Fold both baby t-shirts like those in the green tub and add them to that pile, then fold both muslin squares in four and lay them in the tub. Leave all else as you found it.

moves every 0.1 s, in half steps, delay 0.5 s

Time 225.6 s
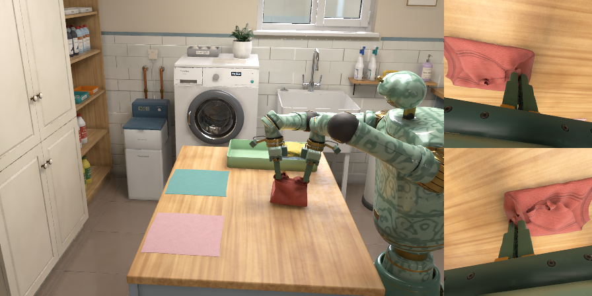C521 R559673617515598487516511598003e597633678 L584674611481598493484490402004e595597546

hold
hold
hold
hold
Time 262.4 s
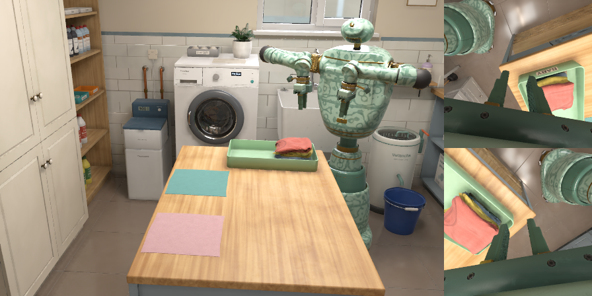C521 R604643755506600496555500583030e558584814 L650643725494600504445500417030e725591709

B502463557
B501466552
B501469548
B501473541
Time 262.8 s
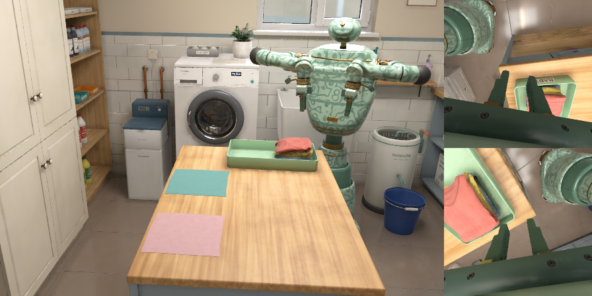C521 R604643748507600498535500594030e546584796 L656643729493600502465500406030e732591729

B500477534
B500482528
B500486523
B500490516
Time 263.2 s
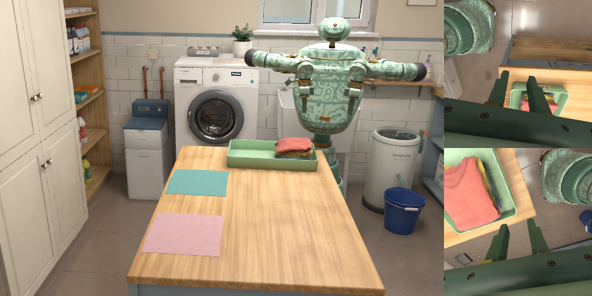C521 R605643742507600499517500599030e540584781 L660643733493600501483500401030e734591746

B500494508
hold
B500497500
B500492500
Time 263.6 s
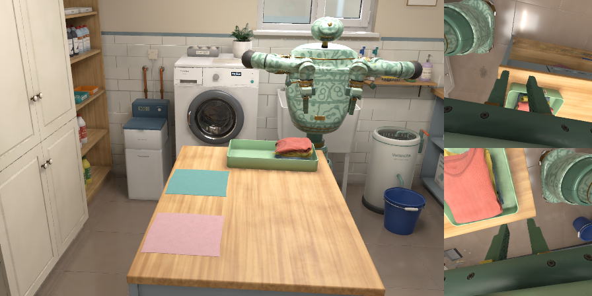C521 R606643740508600500508500600030e538584772 L661643735493600500491500400030e734591755

B500488500
B500483500
B500478500
B500475500
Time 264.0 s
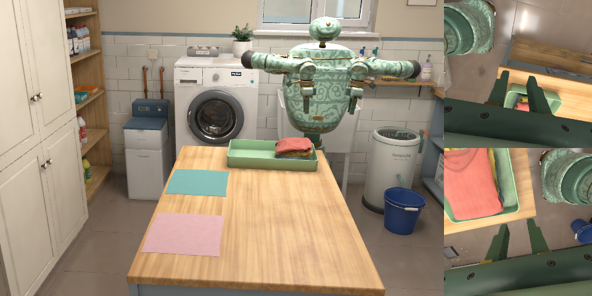C521 R606643739507600500506500600030e537584771 L661643736493600500494500400030e734591756

B500471500
B500466500
B500462500
B500458500
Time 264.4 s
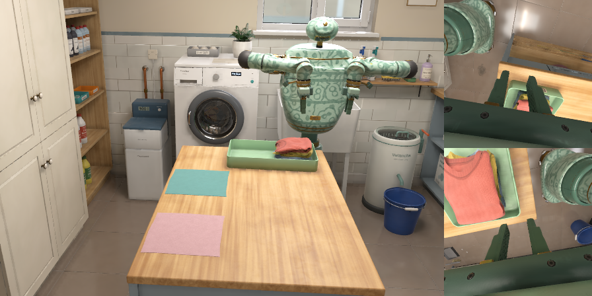C521 R600643739507600500506500600030e530584771 L655643736493600500494500400030e726591757

B500455501
B500452501
B500450500
B500447500
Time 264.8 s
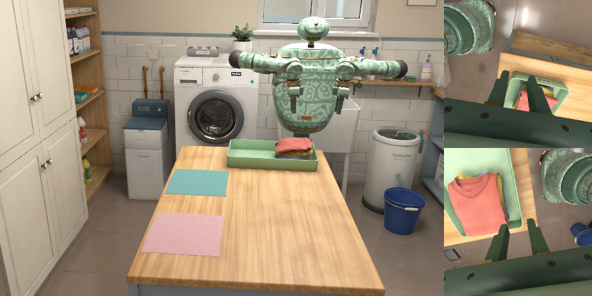C521 R587643740507600500506500600030e515584772 L641643737493600500494500400030e712591758

B499443500
B499442500
B500441501
B500440501
